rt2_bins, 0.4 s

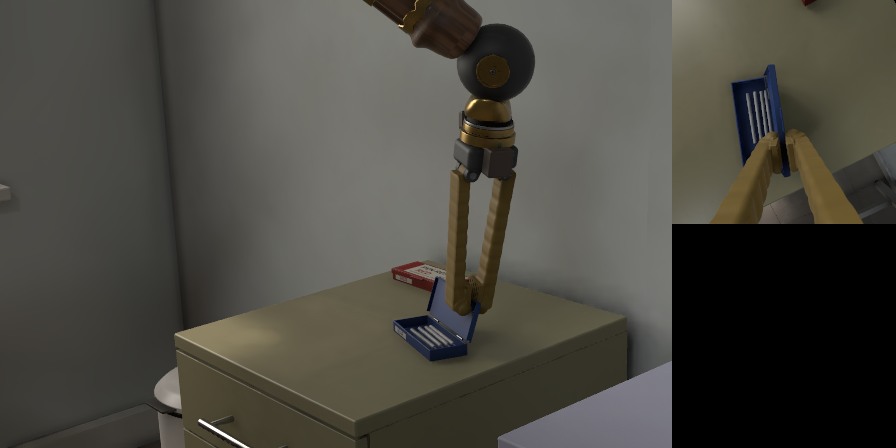R 1026 24 71, -12 11 -99, 91 42 -7, 3. Camera 1046 -1407 555, -13 96 -25, 99 12 -5

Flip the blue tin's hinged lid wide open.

0 129 128 128 124 137 128 254
